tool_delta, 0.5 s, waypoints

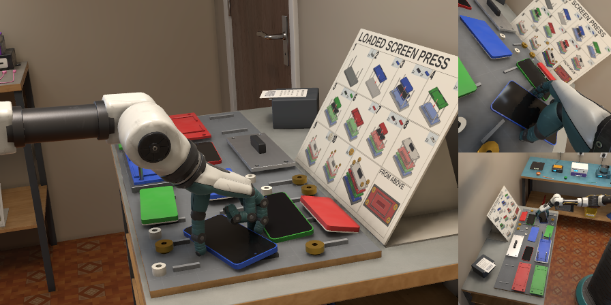R -29 438 913, 8 100 2, 84 -7 54, 83, tips 15 -3 125, 24 95 125, 6 95 125, -10 40 66, -21 39 59. Base. Camera 1327, -2 32 95, 100 7 0

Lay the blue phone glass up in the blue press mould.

R500499502499500499475t500516501i499487500m500488499r500500497l500500498 B500500500
